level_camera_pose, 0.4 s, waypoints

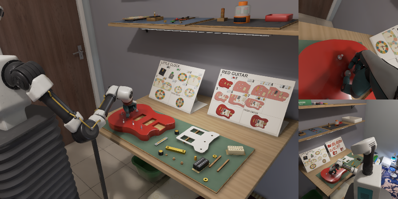R -180 669 1252, 0 100 -1, 1 1 100, 12, tips 18 28 107, 18 66 108, 7 44 73, -10 40 65, -22 39 58. Base. Camera 1504, -3 41 91, 100 8 0
R455667563500600499501501600012t500500500i500500500m500500500r500500500l500500500 B500500500

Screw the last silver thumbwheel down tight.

R455667563500600500425500566010t500501500i500495500m500500501r500501501l501500501
